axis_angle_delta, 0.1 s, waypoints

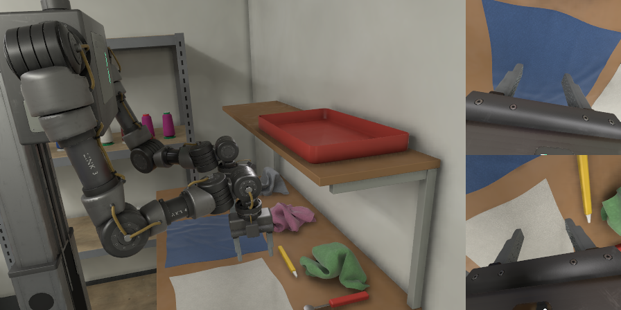R 462 -204 66, 7 0 -100, 98 -17 7, 73. L 455 50 87, -1 0 -100, -5 -100 0, 69. Base. Camera 258 -959 592, 20 93 -30, 97 -23 -7

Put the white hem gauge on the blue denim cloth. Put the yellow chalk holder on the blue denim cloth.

right position: 0.3 0.2 -0.2; rotation: -0.39 0.50 0.77 0.9
left position: 0.1 1.0 -0.6; rotation: 0.13 -0.03 -0.99 2.4
base: 0.0 0.0 0.0
